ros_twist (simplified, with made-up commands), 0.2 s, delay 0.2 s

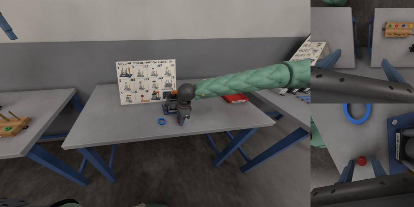R 574 -96 16, 0 0 -100, 97 23 0, 45. L 546 656 448, 0 0 -100, 0 100 0, 110. Base. Camera 144 12 508, 76 8 -65, 10 -99 0

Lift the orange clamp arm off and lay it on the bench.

right_twist: {linear: {x: 0.001, y: 0.003, z: 0.072}, angular: {x: 0.00, y: 0.00, z: 0.00}}
right_gripper: {position: 0.045}
left_twist: {linear: {x: 0.000, y: 0.000, z: 0.000}, angular: {x: 0.00, y: 0.00, z: 0.00}}
left_gripper: {position: 0.110}
cmd_vel: {linear: {x: 0.000, y: 0.000}, angular: {z: 0.00}}
